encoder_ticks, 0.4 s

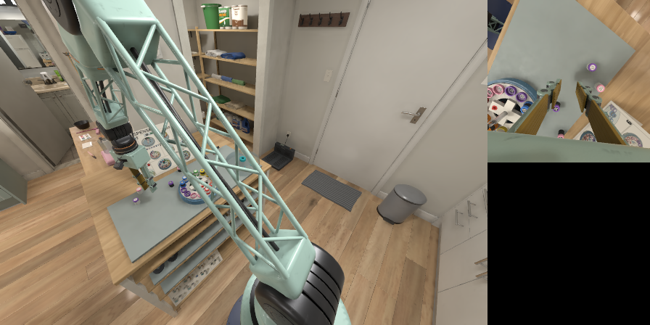R joints -8 41 102 -1 38 -109, 799 102 112, -1 -1 -100, 88 47 -1, 42. Torso joints 166. Base. Camera 41 150 746, 55 -54 -64, -70 -71 0
1959,2511,3209,2036,2479,804,42,166,0,0,2048

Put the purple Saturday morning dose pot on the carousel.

1906,2552,3146,2045,2492,804,42,166,0,0,2048
